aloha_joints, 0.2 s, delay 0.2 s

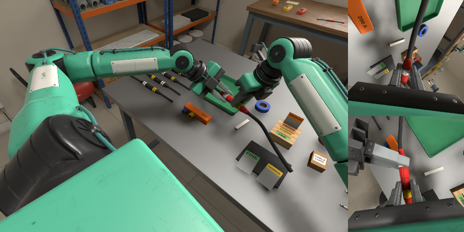R joints 71 -16 -61 63 69 -93 0, 557 277 1028, -10 35 -93, 94 -28 -21, 20. L joints 32 77 -36 118 91 -44 102, 566 330 1015, 53 -55 -65, 73 -9 67, 20. Torso joints 660. Camera 107 65 1450, 44 52 -73, 76 -65 0
[0.558, 1.343, -0.627, 2.057, 1.586, -0.762, 1.774, 0.18, 1.243, -0.287, -1.059, 1.105, 1.204, -1.621, -0.002, 0.18, 0.660]

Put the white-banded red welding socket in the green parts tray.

[0.556, 1.347, -0.625, 2.059, 1.590, -0.757, 1.779, 0.00, 1.228, -0.331, -0.936, 0.816, 1.513, -1.664, -0.023, 0.00, 0.660]
